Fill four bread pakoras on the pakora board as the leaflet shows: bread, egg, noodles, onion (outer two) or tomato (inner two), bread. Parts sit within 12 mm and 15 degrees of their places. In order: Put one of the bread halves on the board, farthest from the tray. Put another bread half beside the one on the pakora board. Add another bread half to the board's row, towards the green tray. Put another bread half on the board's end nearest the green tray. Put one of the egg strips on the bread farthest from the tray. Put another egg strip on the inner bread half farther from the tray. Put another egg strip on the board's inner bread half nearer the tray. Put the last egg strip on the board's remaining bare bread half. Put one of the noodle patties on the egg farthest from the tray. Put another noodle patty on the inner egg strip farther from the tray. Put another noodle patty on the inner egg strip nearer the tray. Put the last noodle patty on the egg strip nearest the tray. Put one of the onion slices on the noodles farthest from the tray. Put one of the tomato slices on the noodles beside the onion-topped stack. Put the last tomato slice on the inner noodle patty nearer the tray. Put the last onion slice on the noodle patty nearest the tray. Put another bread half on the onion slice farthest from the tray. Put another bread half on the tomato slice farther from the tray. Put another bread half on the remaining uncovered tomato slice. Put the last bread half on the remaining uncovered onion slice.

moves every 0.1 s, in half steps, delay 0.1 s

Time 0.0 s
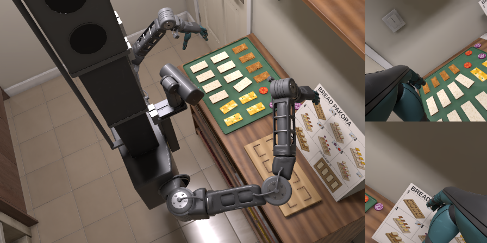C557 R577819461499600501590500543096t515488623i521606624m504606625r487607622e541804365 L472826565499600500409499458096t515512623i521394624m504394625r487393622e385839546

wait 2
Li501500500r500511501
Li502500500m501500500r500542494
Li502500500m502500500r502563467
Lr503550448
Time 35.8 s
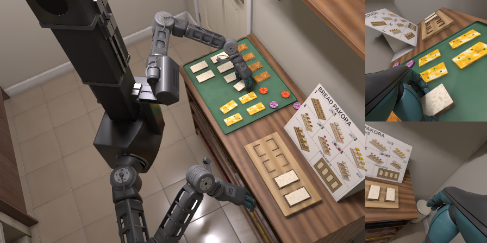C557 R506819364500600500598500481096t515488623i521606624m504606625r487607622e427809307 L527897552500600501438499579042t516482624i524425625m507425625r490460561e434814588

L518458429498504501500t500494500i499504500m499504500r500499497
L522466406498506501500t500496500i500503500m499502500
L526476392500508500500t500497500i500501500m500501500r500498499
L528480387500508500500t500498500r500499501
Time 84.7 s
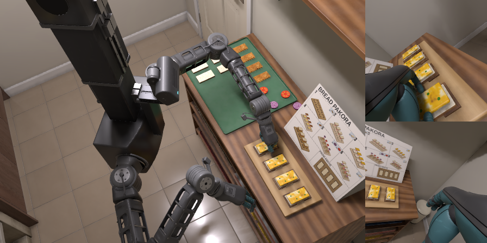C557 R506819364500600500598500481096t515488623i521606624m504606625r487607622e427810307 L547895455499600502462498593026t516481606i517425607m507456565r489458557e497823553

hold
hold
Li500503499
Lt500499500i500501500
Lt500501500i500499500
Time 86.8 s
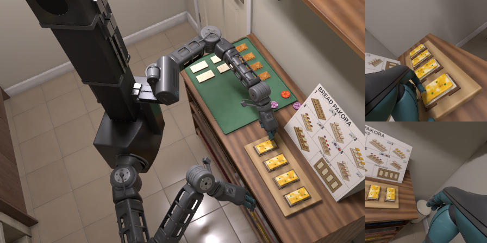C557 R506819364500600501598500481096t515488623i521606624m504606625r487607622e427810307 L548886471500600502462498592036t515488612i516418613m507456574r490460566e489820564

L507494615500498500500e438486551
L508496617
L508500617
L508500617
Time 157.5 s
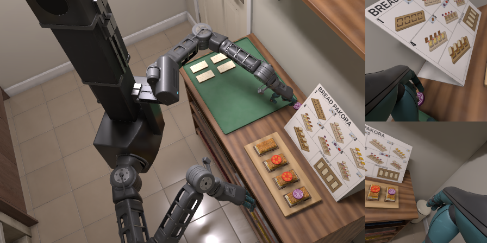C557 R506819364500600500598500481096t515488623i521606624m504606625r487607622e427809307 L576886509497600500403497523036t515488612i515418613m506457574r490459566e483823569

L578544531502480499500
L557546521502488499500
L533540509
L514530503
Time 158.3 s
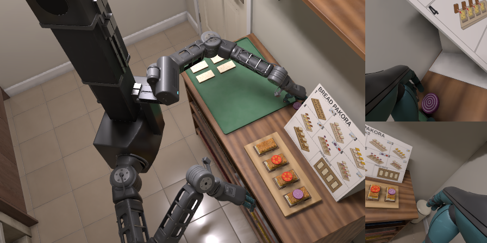C557 R506819364500600500598500481096t515488623i521606624m504606625r487607622e427809307 L589897514498600500401498512036t515488612i515418613m506457574r490459566e489828562

hold
L484506504503500514500
L471510507504500528500
L476514505503500525500
L490516502
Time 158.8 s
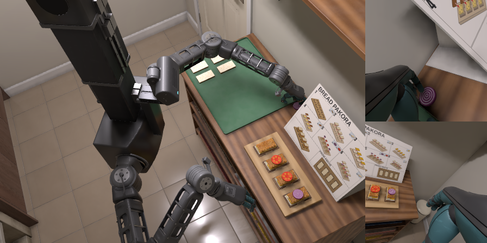C557 R506819364500600500598500481096t515488623i521606624m504606625r487607622e427809307 L585898515486599502402486512036t515488612i515418613m506457574r490459566e490828561

hold
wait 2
L500502500i500499500
L499504498
L497504493
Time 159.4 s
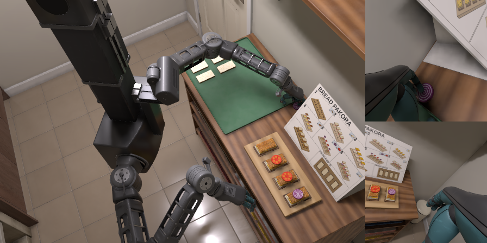C557 R506819364500600500598500481096t515488623i521606624m504606625r487607622e427809307 L585900515484599502402484512036t515488612i515418613m506457574r490459566e491829560

L494502485
L493502481i500499501
L493502481
L494502483
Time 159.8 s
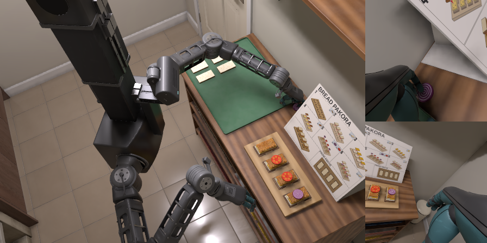C557 R506819364500600500598500481096t515488623i521606624m504606625r487607622e427809307 L584900513484599502402484512036t515488612i515418613m506457574r490459566e491829560

L492502484
L494494489
L498488494500500500500
L515486499499500492500
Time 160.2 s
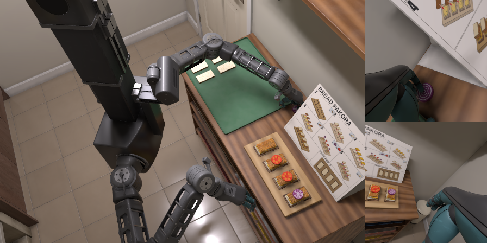C557 R506819364500600500598500481096t515488623i521606624m504606625r487607622e427809307 L583899509484599502402484512036t515488612i515417614m506457574r490459566e491829560

L530488499499500485500
L536494499497500482500e503498497
L533494496497500482500
L521496499500500487500
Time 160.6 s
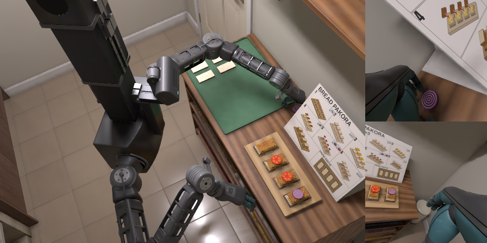C557 R506819364500600500598500481096t515488623i521606624m504606625r487607622e427809307 L588898509492600501401492512036t515488612i515417614m506457574r490459566e492829559

hold
L502500499499500498500
hold
hold
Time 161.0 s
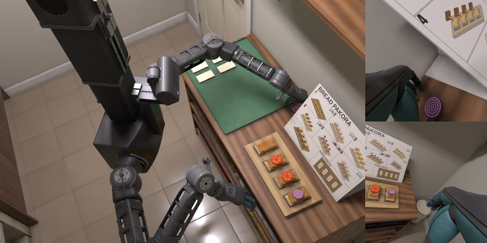C557 R506819364500600500598500481096t515488623i521606624m504606625r487607622e427809307 L591897509498600501401498512036t515488612i515417614m506457574r490459566e492829559

L500518500
L501534497t501495495i501505494
L499536496t501495494
L500524496i501505495
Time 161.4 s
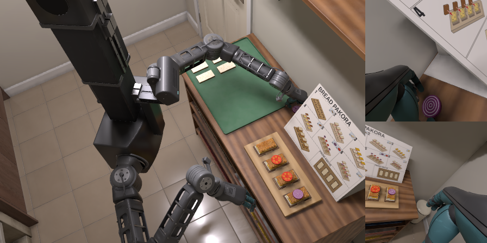C557 R506819364500600501598500481096t515488623i521606624m504606625r487607622e427809307 L591900509498600500401498512034t515487611i515419612m506457574r490459566e492830558

L501516502t500496498i500504499
L501512502i500501500
Lt500497499i500503499m500500499r500500499
Lt501498500i500502500m500500501r501500500
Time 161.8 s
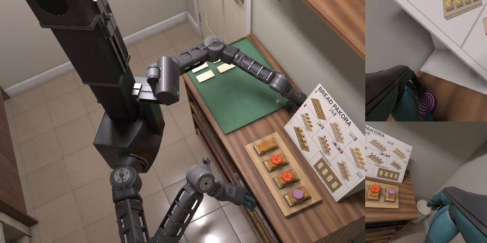C557 R506819364500600500598500481096t515488623i521606624m504606625r487607622e427809307 L591905508498600500401498512025t516481606i516424608m506457574r490459566e492832557

Lm500500499
Lt500497500i500504499m500500497r500500497
hold
L500494500t500496499i501504499m500500497
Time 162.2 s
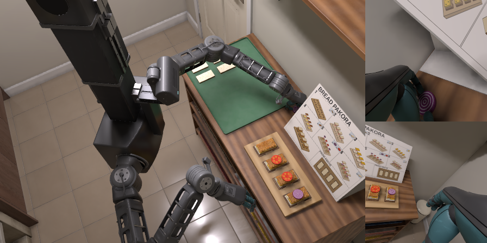C557 R506819364500600500598500481096t515488623i521606624m504606625r487607622e427809307 L591904508498600500401498512024t516480606i516426608m506457573r490459565e492832557

L500482500m500500497r500500497
L494462500500502500500m500500497
L482442503500506500500m500500497r500500497
L458434503500514500500m500500497r500499497
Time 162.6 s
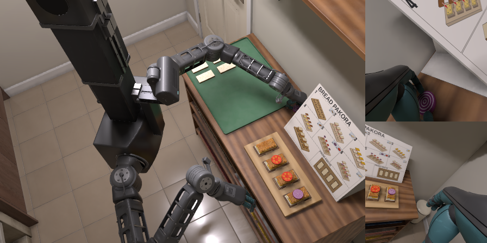C557 R506819364500600500598500481096t515488623i521606624m504606625r487607622e427809307 L590899508498600500401498513024t516480606i517426607m506457568r490459561e491829560

L430438501500526500500
L414448494500534500500e445468557
L411462484501538502500m500499499r500499499e451472546
L417472473501538502500
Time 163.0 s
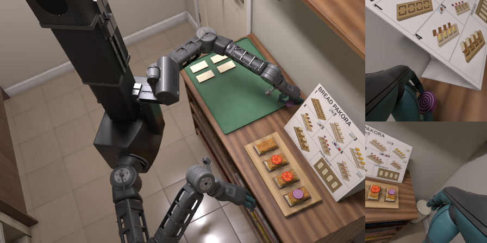C557 R506819364500600501598500481096t515488623i521606624m504606625r487607622e427809307 L578888508499600501404499528024t516480606i517426607m506457566r490458558e483825568

L422480463501540502500
L429486454499540503500
L436490445499540503500
L445494433498540501500
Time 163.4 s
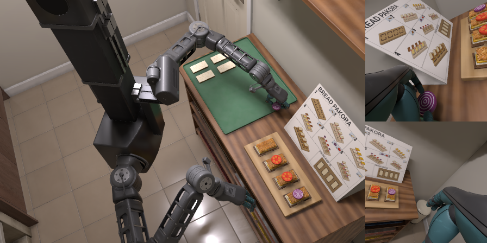C557 R506819364500600501598500481096t515488623i521606624m504606625r487607622e427809307 L561883500498600501417498556024t516480606i517426607m506456565r490458557e476822574

L451498422500540500500
L459502413500538500500
L466504404500538500500e543506467
L475508398500538500500
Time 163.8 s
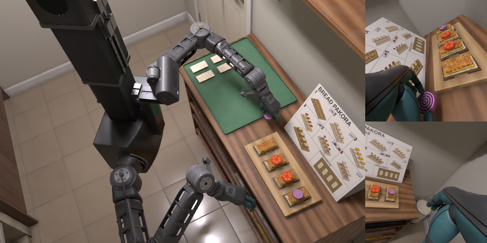C557 R506819364500600500598500481096t515488623i521606624m504606625r487607622e427809307 L551883484499600502435498576024t516480606i517426607m506456565r490458557e481823570

L483510398500536500500
L487516404501530502500
L492518417498524501500
L495520436498518501500
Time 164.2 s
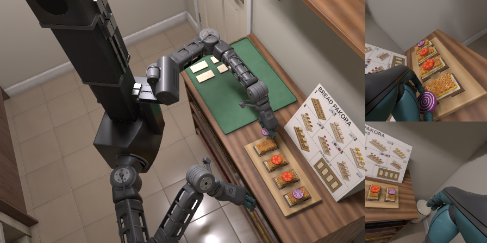C557 R506819364500600500598500481096t515488623i521606624m504606625r487607622e427809307 L548885464499600502455497589024t516480606i517426607m506456565r490458557e492827559

L498524454500510500500
L499526470
L501522485
L501514497
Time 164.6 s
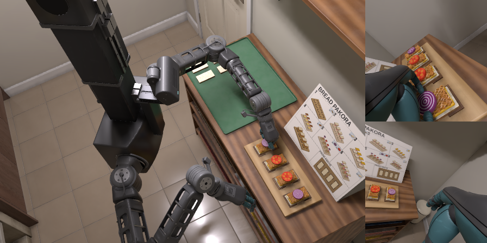C557 R506819364500600500598500481096t515488623i521606624m504606625r487607622e427809307 L547890456499600502461497592024t516480606i517426607m506456565r490458557e495829555

hold
hold
hold
Lt501497499i500503499
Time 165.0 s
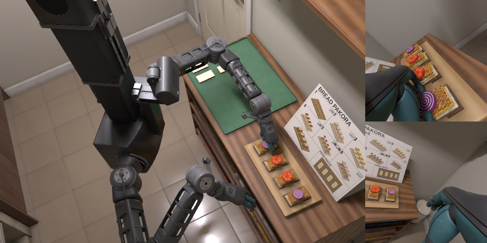C557 R506819364500600500598500481096t515488623i521606624m504606625r487607622e427809307 L548891455499600502461498592024t516480606i517426607m506456565r490458557e495830554

Lt500499500i500501500
Lt500501500i500499500
Lt499503500i500497500
Lt497505501i499495502
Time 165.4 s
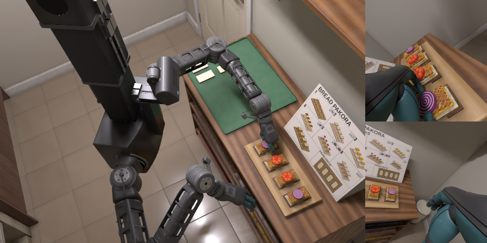C557 R506819364500600500598500481096t515488623i521606624m504606625r487607622e427809307 L548891455499600502461498592025t516480607i517426607m506456565r490458557e495830554

Lt499507505i499493506m500501504r500501504
Li499495505m500500506r500501505
Lm500501507r500501506
Lm500500505r500501505
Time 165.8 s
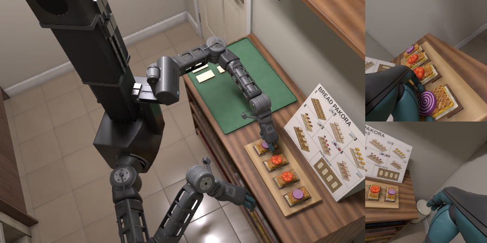C557 R506819364500600500598500481096t515488623i521606624m504606625r487607622e427809307 L548891455499600502461498592035t515487611i516418613m506456568r490459561e495830554

L500498500m500500503
L500494500
L500482500m500500501
L497470503
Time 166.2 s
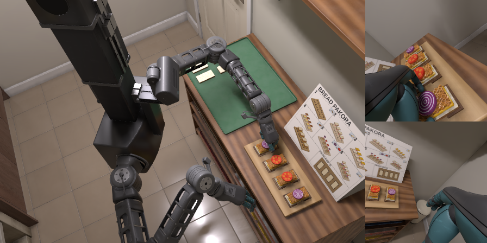C557 R506819364500600500598500481096t515488623i521606624m504606625r487607622e427809307 L548891455499600502461498592036t515488611i515418613m506456574r490460565e495830554

L484464525e482478530
L468464552t500502504i500497504e465472549
L451472580
L444480594
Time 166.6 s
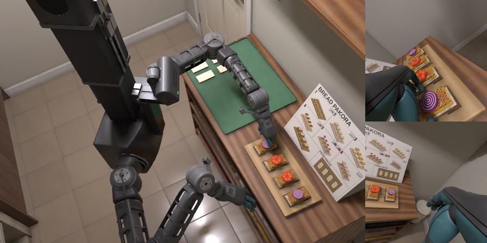C557 R507819364500600500598500481096t515488623i521606624m504606625r487607622e427809307 L545884460499600502461498592037t515489612i515417614m506456574r490460566e492826559

L437488601t500501502
L438490602t500501501
L438494602
L440496602501498502500
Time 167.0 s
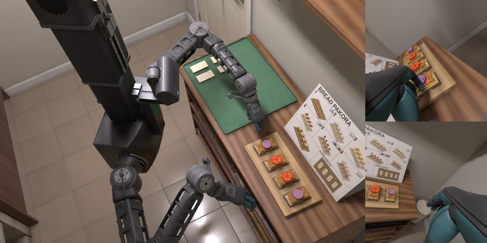C557 R506819364500600501598500481096t515488623i521606624m504606625r487607622e427809307 L531881483500600502461498592040t515491616i515415617m506456574r490460566e469820579

L440498602
L440500602
L440502602
L438504602
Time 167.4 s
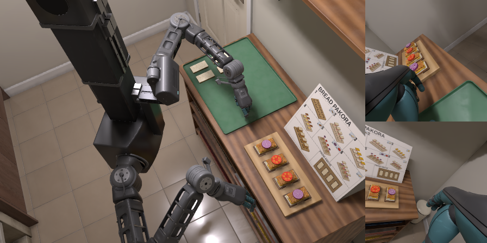C557 R506819364500600501598500481096t515488623i521606624m504606625r487607622e427809307 L520880501500600502460498592040t515491616i515415617m506456574r490460566e452815586

L438504602500498500500e378466510
L439504600e382474500
L439506600
L440512602
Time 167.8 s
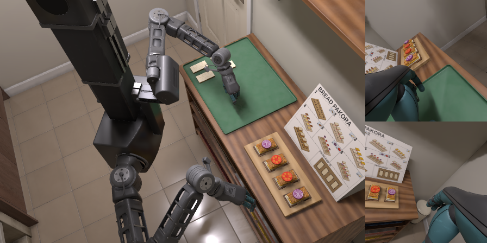C557 R506819364500600501598500481096t515488623i521606624m504606625r487607622e427809307 L506881524500600502459498591040t515491616i515415617m506456574r490460566e421806587

L441510604
L440512602
L439516600
L442520601501498502500
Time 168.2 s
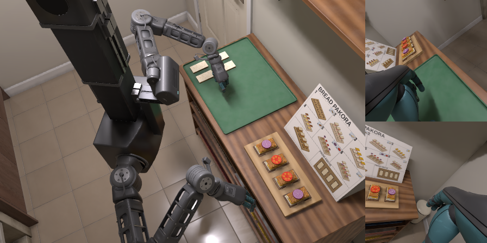C557 R506819364500600501598500481096t515488623i521606624m504606625r487607622e427809307 L494883545500600502459498591040t515491616i515415617m506456574r490460566e403804583

L442524601e447508477
L444530596
L451538580
L462542564
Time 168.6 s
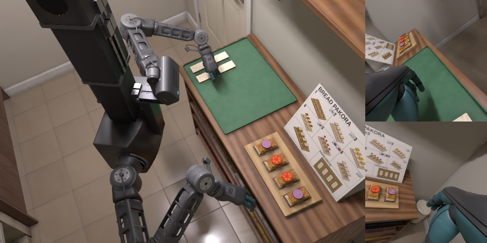C557 R506819364500600501598500481096t515488623i521606624m504606625r487607622e427809307 L483887562499600501458498591040t515491616i515415617m506456574r490460566e395805579

L478538538
L491530516
L499516503
L500506500
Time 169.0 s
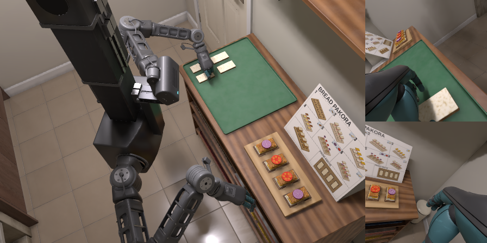C557 R506819364500600501598500481096t515488623i521606624m504606625r487607622e427809307 L478895571499600502458498591040t515491616i515415617m506456574r490460566e394807579

hold
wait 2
L500512500
L499524498t500497496i500505493
L499528498t500495492
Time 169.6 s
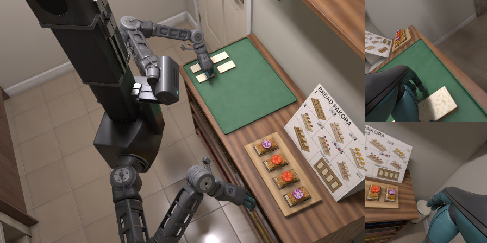C557 R506819364500600500598500481096t515488623i521606624m504606625r487607622e427809307 L478896571499600502458498591040t515491616i515415617m506456574r490460566e394807579

L499526498t500495493i500505493
L500522500t501496494i501504496
L502516499t501496497
L500508500t500498500
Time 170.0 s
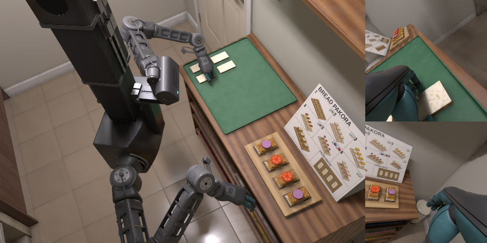C557 R506819364500600500598500481096t515488623i521606624m504606625r487607622e427809307 L478902571499600502458498591030t516485607i516422608m506456574r490460566e396809580

L500504500t499498501i500504499m500500497r500500497
L500502500500498500500
Lt500496500m500500497r500500497
Lt501496499m500500497r500500497
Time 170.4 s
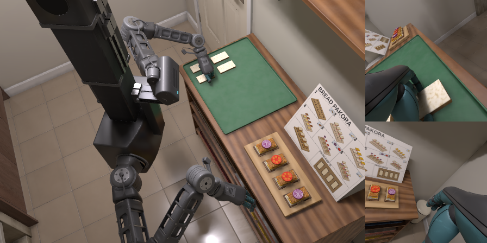C557 R506819364500600500598500481096t515488623i521606624m504606625r487607622e427809307 L478903571499600502458498591029t515484608i516424607m506456572r490459563e396809580

L500494500m500500497
L500480500m500500497r500500497
L506462487t500496499i500504500m500500497
L517448466t500497499m500500497r500499498
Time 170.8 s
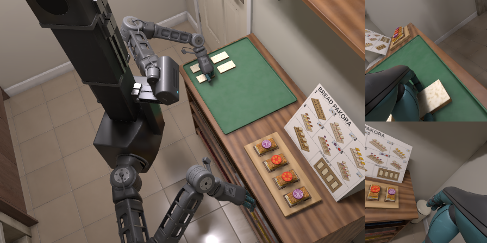C557 R506819364500600500598500481096t515488623i521606624m504606625r487607622e427809307 L478900571499600502457498590027t516483607i516424607m506456568r490459559e395808580

L532446439
L545452417t500498499i500502500m500500501r500499501
L552462401t500499500m500500502r500500502
L555470396i500501500m500500503r500500503
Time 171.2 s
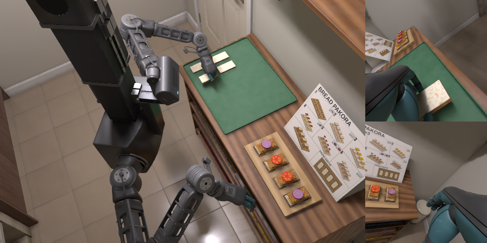C557 R506819364500600500598500481096t515488623i521606624m504606625r487607622e427809307 L485890558499600502457497590027t516482607i516424608m506456566r490458559e399804581

L555476396499502498500m500500503r500501503
L557478395t500500499m500500503
L556482393m500500503r500501502e581512523
L556484393498500501500r500500502e591520521
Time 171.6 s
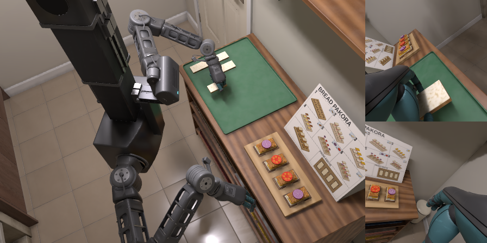C557 R506819364500600500598500481096t515488623i521606624m504606625r487607622e427809307 L495886539499600503458497591027t516482607i516424608m506456570r490459562e409804585

L556486393m500500502
L557488395
L557490395r500500501
L557490395i500501499
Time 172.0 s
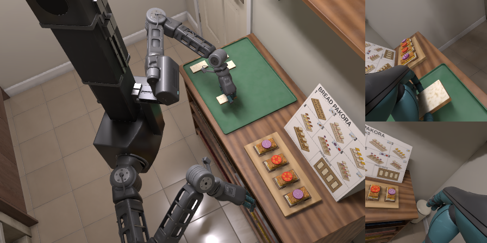C557 R506819364500600500598500481096t515488623i521606624m504606625r487607622e427809307 L506883518499600502458497591027t516483606i516424608m506457572r490459564e429808588

L556490393499502498500
L558492393m500500501
L558494393t500499500i500502499
L559494395t500498500i500503499m500500499r500500499
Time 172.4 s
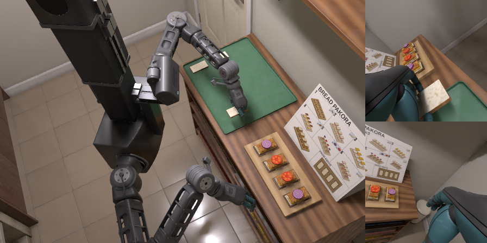C557 R506819364500600500598500481096t515488623i521606624m504606625r487607622e427809307 L520881493499600502459498591027t516483606i516424607m506457573r490459565e460818583

L557494395m500500497r500500497e611530443
L557496395i500503500e606524434
L557498395t500499500i500502500m500500498e600520426
L556498393
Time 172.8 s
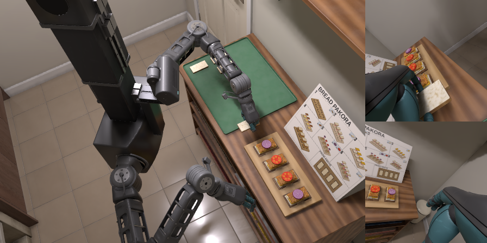C557 R506819364500600500598500481096t515488623i521606624m504606625r487607622e427809307 L531881472499600502459498591027t516482607i516424607m506456570r490459562e482824569

L556498393
L558498393i500501500m500500501r500500501
L559500395t500500499r500500502
L557502395m500500502
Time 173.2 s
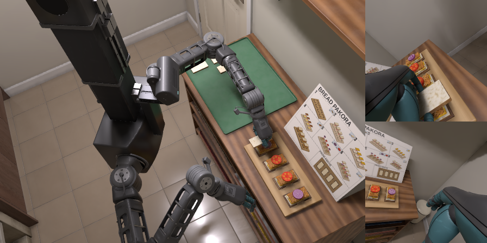C557 R506819364500600500598500481096t515488623i521606624m504606625r487607622e427809307 L541880453499600502459498591027t516482607i516424608m506456570r490459562e495827556

L557504395e554506394
L557504395500502500500r500500501e546502391
L559504395e538504385
L559506395e528506382
